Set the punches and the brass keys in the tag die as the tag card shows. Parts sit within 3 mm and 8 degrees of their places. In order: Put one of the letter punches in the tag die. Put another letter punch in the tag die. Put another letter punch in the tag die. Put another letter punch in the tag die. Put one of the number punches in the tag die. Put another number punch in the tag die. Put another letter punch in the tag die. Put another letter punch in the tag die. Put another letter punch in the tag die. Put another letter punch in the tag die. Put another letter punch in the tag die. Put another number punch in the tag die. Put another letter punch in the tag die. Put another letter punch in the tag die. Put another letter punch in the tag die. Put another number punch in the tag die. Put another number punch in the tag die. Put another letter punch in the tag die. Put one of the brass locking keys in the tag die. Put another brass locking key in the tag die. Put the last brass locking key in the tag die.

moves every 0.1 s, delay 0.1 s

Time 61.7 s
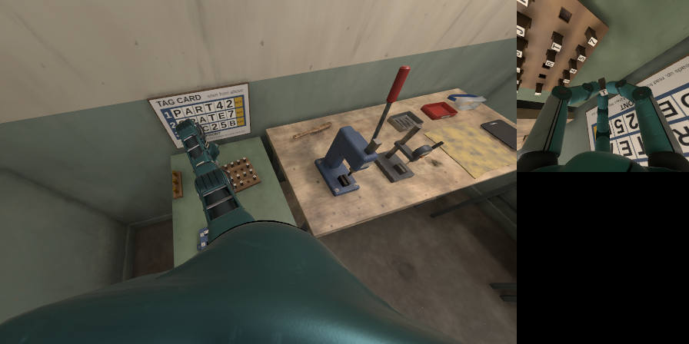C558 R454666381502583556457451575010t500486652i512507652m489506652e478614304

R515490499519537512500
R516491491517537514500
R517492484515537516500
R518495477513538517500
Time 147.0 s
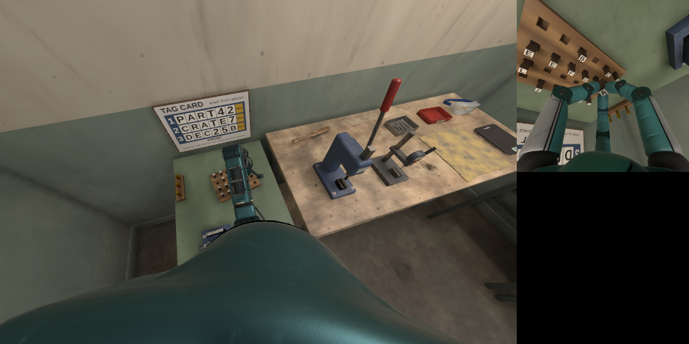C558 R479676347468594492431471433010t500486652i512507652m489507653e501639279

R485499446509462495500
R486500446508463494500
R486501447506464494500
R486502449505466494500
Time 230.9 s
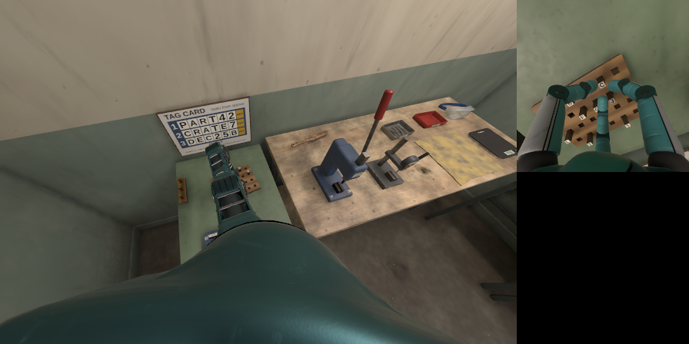C558 R472696346489598487416498554020t500482652i516509652m483510653e486615306

hold
hold
R500504500502501501500
R500507500504502502500
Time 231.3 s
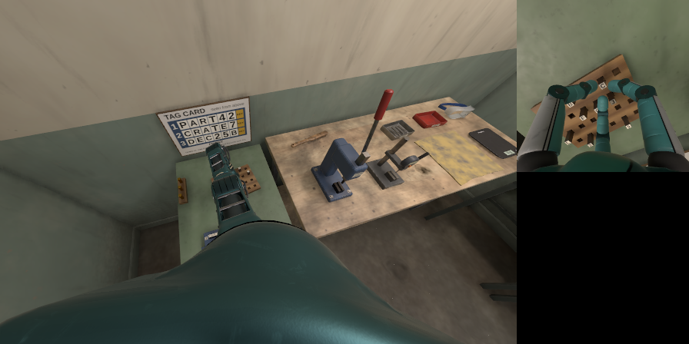C558 R472696346488598487416497554020t500482652i516509652m483510653e486616306

R500509499504501502500
R500510500504501501500
R500510500
R500508500t500503500i498499500m503498499
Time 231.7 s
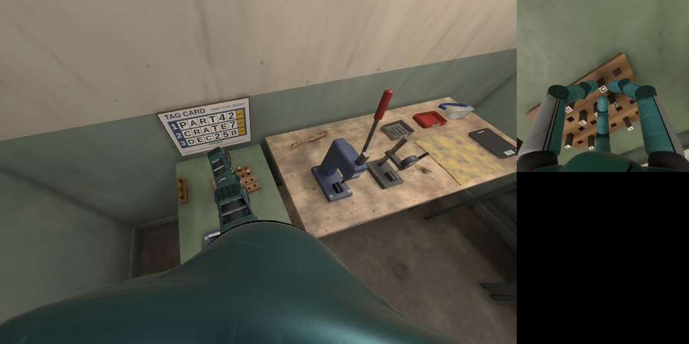C558 R472701346486599493417492556020t500482652i516509652m483510653e488620302

R500506500t500505500i496498500m505497499
R500504500t500505500m505497500
Rt500505500i496498500m504498500
Rt500501500i499500500m501500500
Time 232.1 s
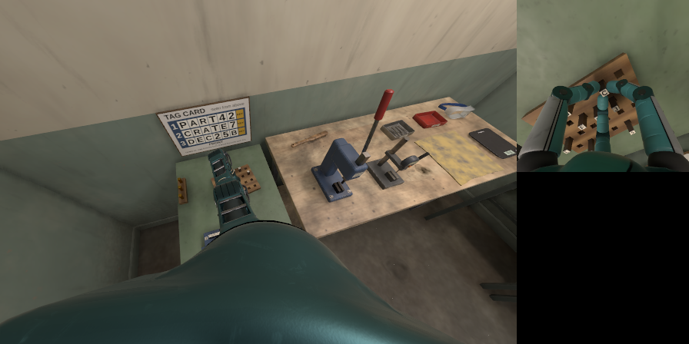C558 R472703346486599493417492556013t500486653i513508653m487507653e487619303

Rt500503498i496497497m504497497
Rt500506496i491495495m509495495
R500499500t500508496i490494494m511494494
R500495501i492495496m509495495
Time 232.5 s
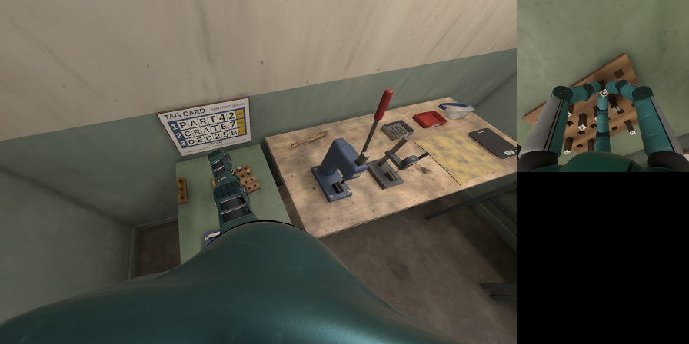C558 R472703346486599493417492556010t500487652i512507652m488507652e488619303

R500490500t500506497i493496496
R500483500496499499500i494496497m507496496
R499478502492497498500t500505498
R496481507496494500500
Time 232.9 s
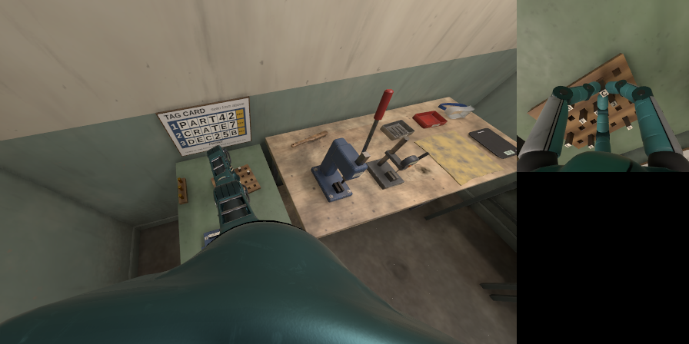C557 R472697347487599489416495555010t500487652i512507652m488507652e487619303

R494489510503492504500i494497497
R494496507509493506500m506496497
R496499502513495507500
R498500498514496508500
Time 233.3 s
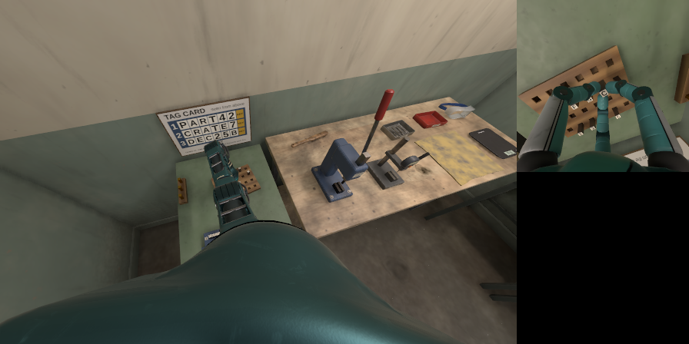C558 R469693349481598497412485544011t500487652i512507652m488507652e489624298

R498500499515496508500
R497499498515495508500i495497498
R497492490515490508500
R497483481516484509500
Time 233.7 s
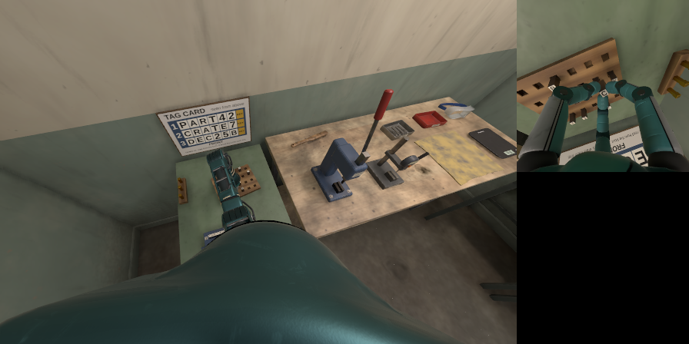C558 R468692348469594516411465530011t500487652i512507652m488507652e495636283

R496481475516480509500
R492487471511471506500
R489494470507462501500
R489498468506459498500
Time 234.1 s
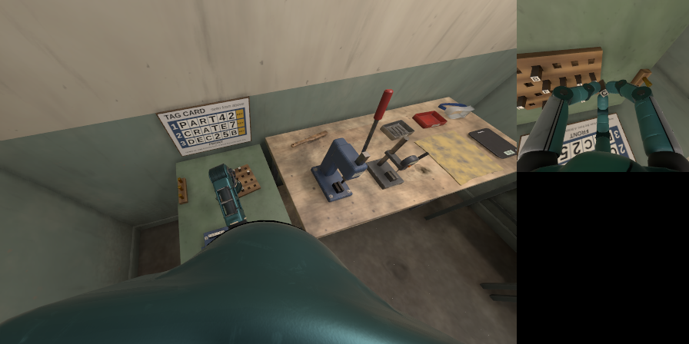C557 R464686336454588514412456484011t500487652i512507652m488507652e500643267

R491500465506459497500
R495500462506459495500
R499500459507459494500
R502501457508459493500
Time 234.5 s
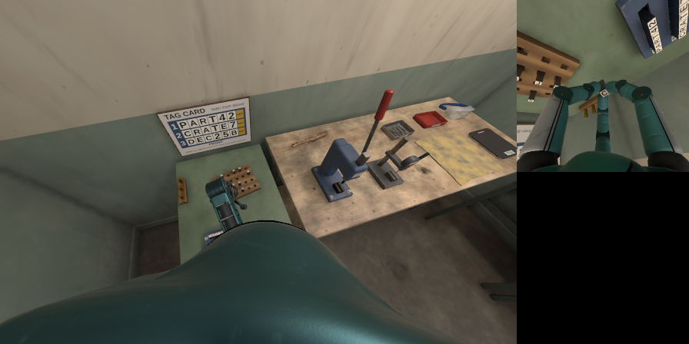C558 R462686319458591494436466431011t500487652i512507652m488507652e505646254

R504501457508459492500
R505501458508460491500
R506501460508461491500
R506501461508461491500
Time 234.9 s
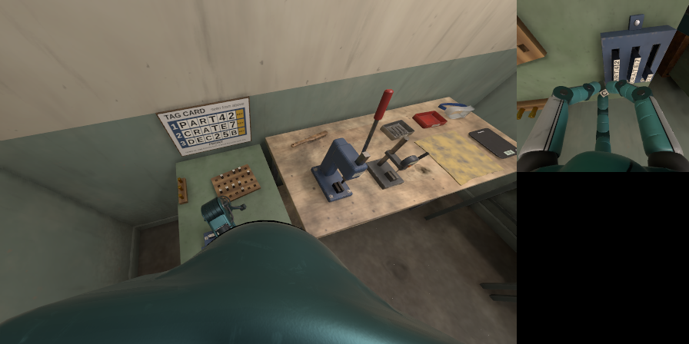C558 R465686300478596486485482403011t500487652i512507652m488507652e513646241

R505500464507462491500
R504500468507466492500
R502500472507469494500
R501501476506472495500
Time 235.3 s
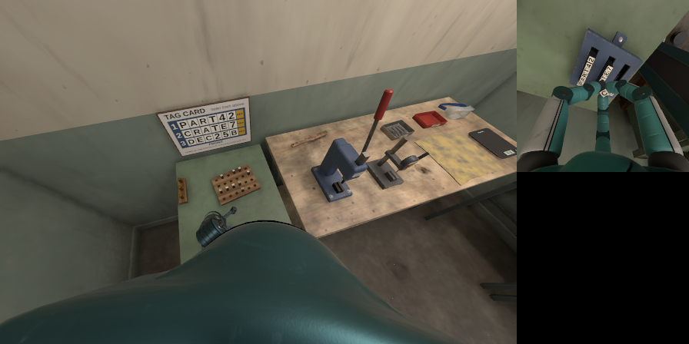C558 R467686286497600491536493407011t500487652i512507652m488507652e523645234

R499502480505475495500
R499503483504479496500
R498504486503482497500
R498506488503486498500
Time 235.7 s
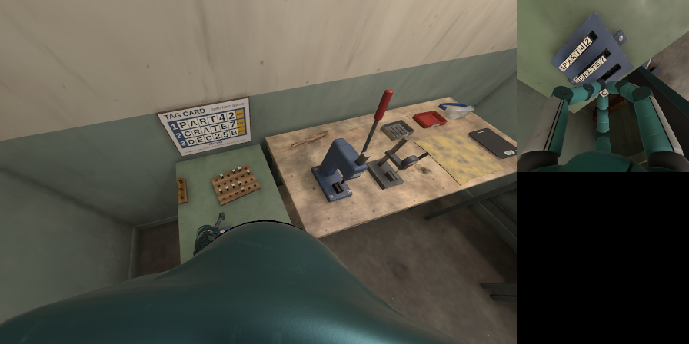C558 R467688279505600499564496424011t500487652i512507652m488507652e530643233

R498507491502489499500
R499507495501493499500
R500506498500497500500
R500503499
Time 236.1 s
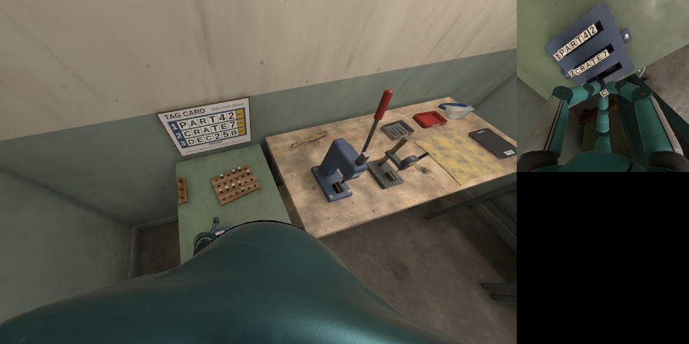C558 R466690276507600502573496431011t500487652i512507652m488507652e533643233

hold
hold
R500500500
R501504501499500502500
R502507501498501504500
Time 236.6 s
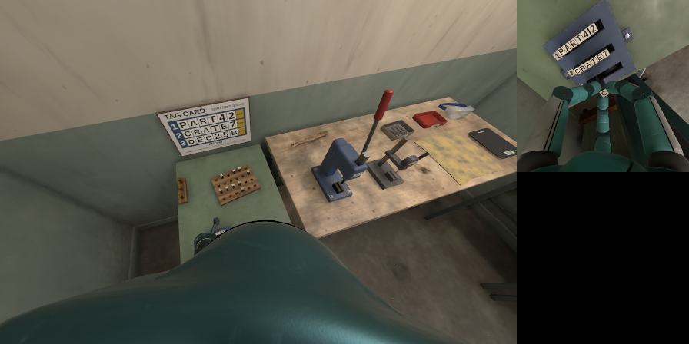C558 R466691276505600501573497431011t500487652i512507652m488507652e533643232

R501510500498501503500
R500512500
R500513500
R499512500
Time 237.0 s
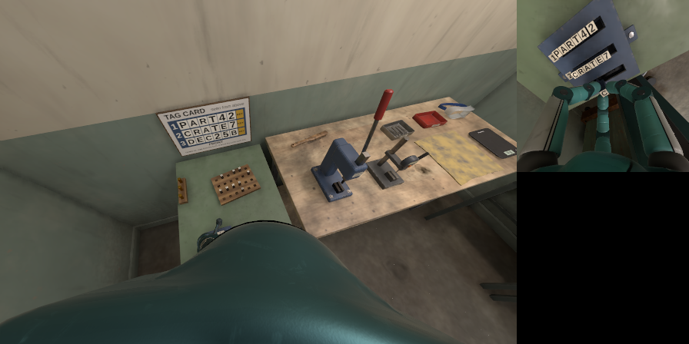C558 R466696276503600499572497431011t500487652i512507652m488507652e534642230

R499511500
R499509500
R498507500
R498505499
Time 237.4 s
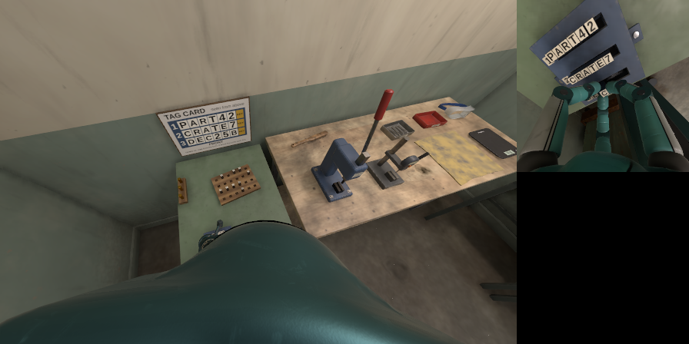C558 R466700276503600499572497431011t500487652i512507652m488507652e534642230

R498504499
R499503500
R499502500t500503499i497498499m504497498
Rt500503498i496498498m505496497
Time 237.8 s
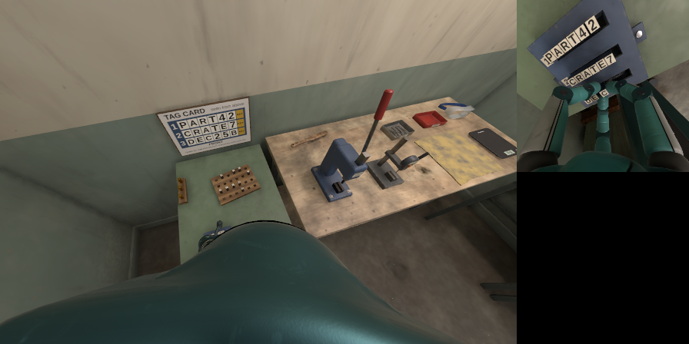C558 R465702276503600499572497431011t500487652i512507652m488507652e534642231

Rt500504498i495497498m505496497
Ri494497497m506495496
Ri496498498m505496498
Rt500501499i499499499m502499499
Rt500499500i501500500m499500500
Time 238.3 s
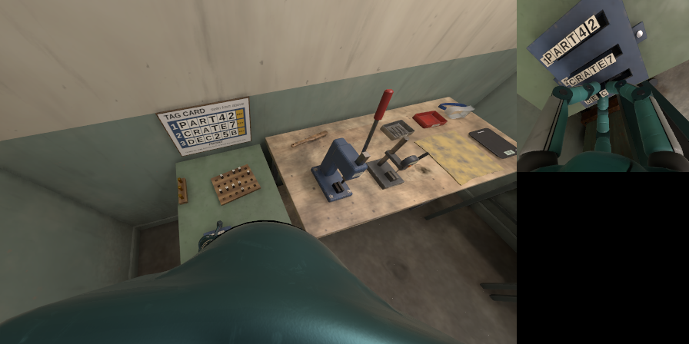C558 R465702276503600499572498431011t500486652i512507652m488507652e534642231

Rt500498500i501501500m499501500
Rt500498500i502501500m498501500
Rt500497500i503502500m498501500
Rm498501500
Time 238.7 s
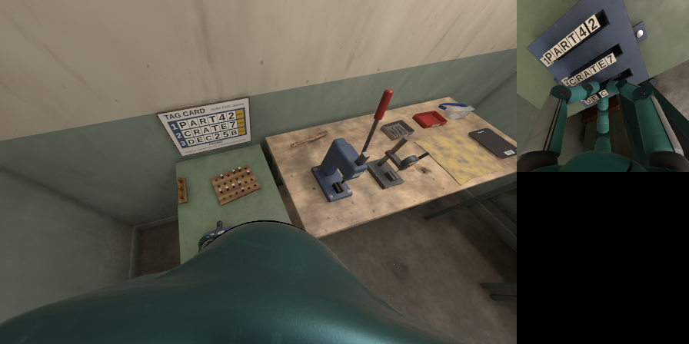C558 R465702276503600499572497431014t500484652i513508652m486508652e534642231

hold
hold
R500496500
R500490500
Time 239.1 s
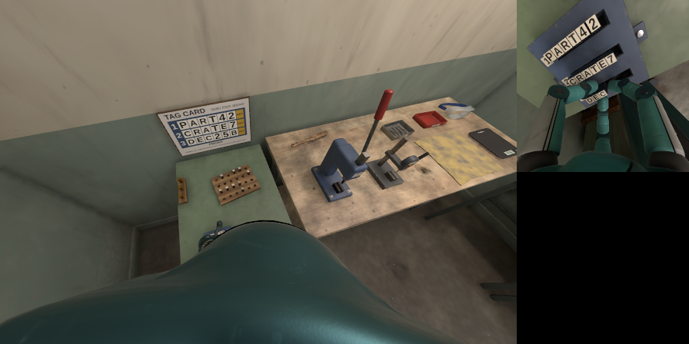C558 R465702276503600499572497431019t500482652i516509652m484509652e534642231

R500482502500501500500
R502476506499504500500t500499500
R503477519499512501500
R505481534498521501500
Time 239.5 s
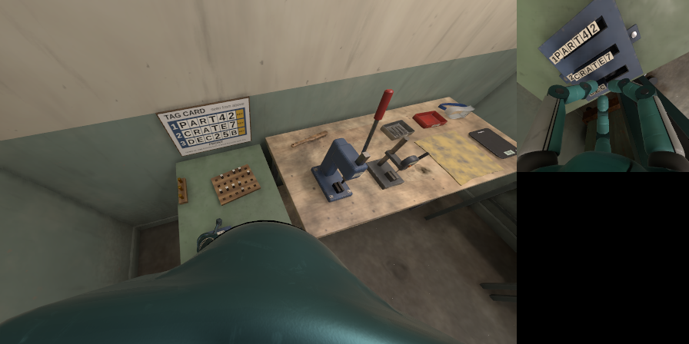C558 R466693278502600498569497427020t500482652i516509652m484509652e531643231

R507487546497528501500
R508492553497533502500
R508495556498536502500
R509495556498536502500
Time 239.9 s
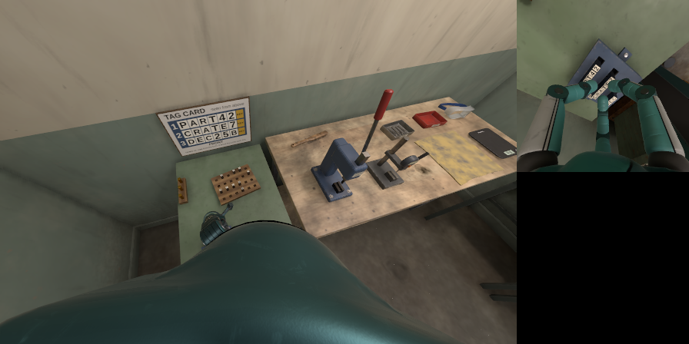C558 R468689295498600494537496407020t500481652i516509652m484509652e520646235

R509494556498536502500
R509494556499536503500
R509494556500536503500
R509495556500535503500
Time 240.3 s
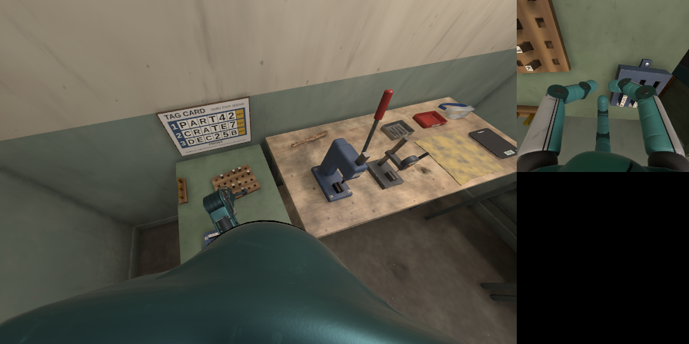C558 R472686323489599494477492403020t500481652i516509652m484509652e504646256

R508495555501535503500
R508494555501536503500
R509494554502535502500
R508494552502533502500
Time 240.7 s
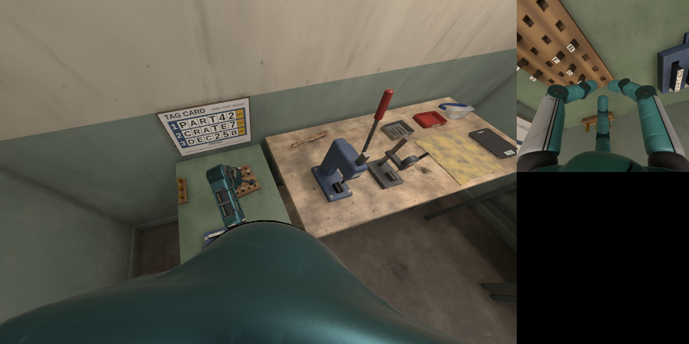C558 R476684347482598502431489428020t500481652i516509652m484509652e498639276

R507495548502531502500
R507495544502529502500
R506496539503526502500
R505496535503523501500
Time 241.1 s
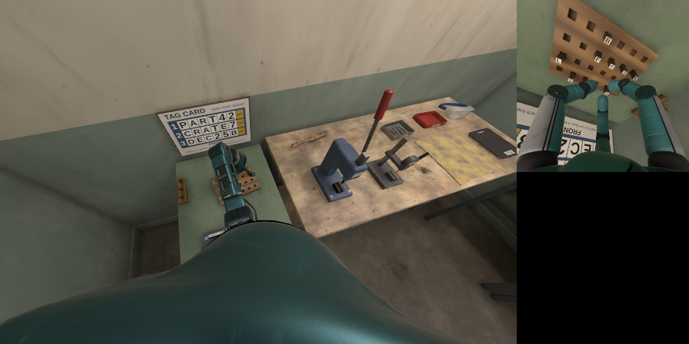C558 R479682368483598513407488466020t500481652i516509652m484509652e494629294

R504496530502520501500
R503497526502517501500
R503498521502514500500
R503498516501511500500
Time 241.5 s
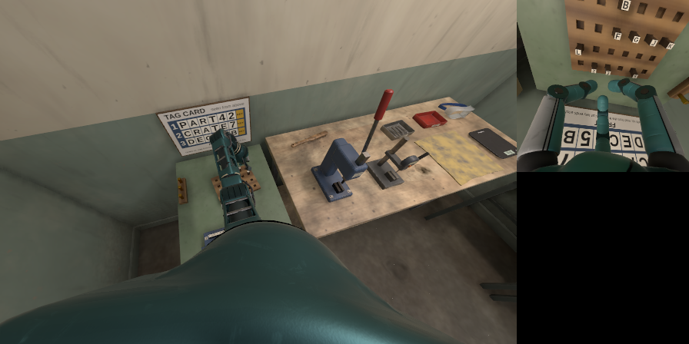C558 R481680381486597520401487494020t500481652i516509652m484509652e491617306

R502498511501507500500
R501498507501505500500
R500499504
hold
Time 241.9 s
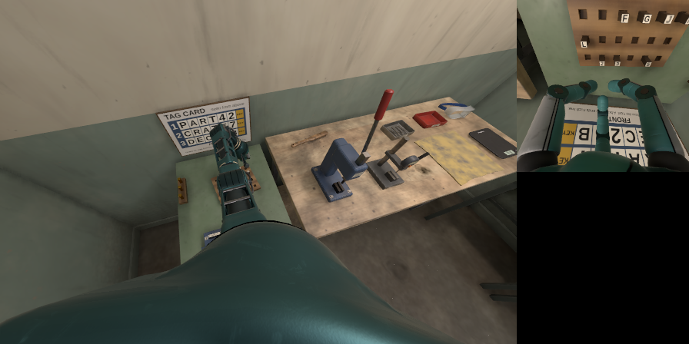C558 R481680385488597523401487503020t500481652i516509652m484509652e490612310

hold
hold
R500502499
R500508499e501509500
R500517500e500516500
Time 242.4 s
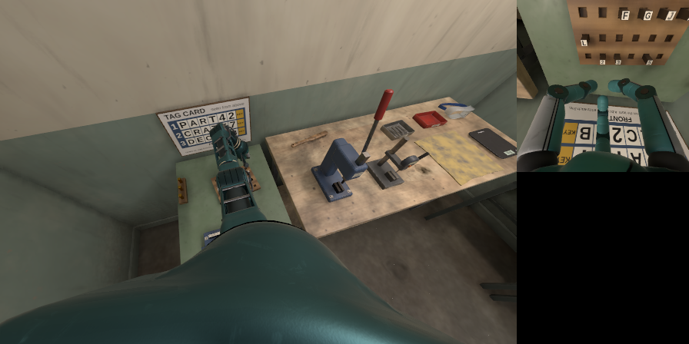C558 R481680385488597523401487504020t500481652i516509652m484509652e490612310

R500524500e500519501
R500523501e500518502
R500521501e500519501
R500520500e501520500
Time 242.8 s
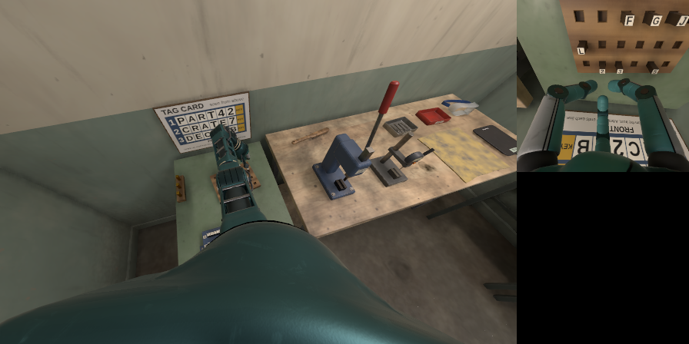C558 R481681385488597523401487504020t500481652i516509652m484509652e490611311

R501519499e501520500
R500514500e501520499
Re501515499
R500501500
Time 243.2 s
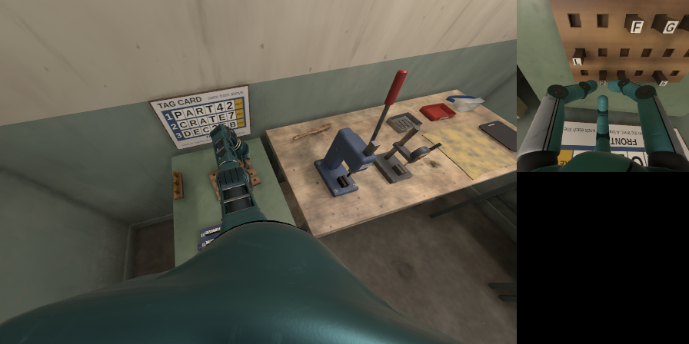C558 R481680386488597523401487504020t500481652i516509652m484509652e490612311

hold
hold
hold
R500503500
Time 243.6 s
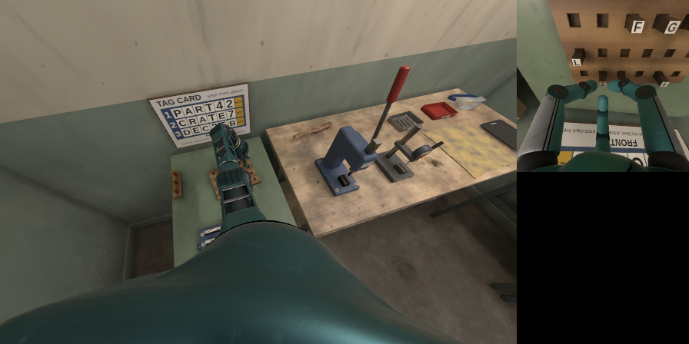C558 R481680386488597523401487504020t500481652i516509652m484509652e490612311

R501507500
R501509500500501500500
R501510500
R500509500
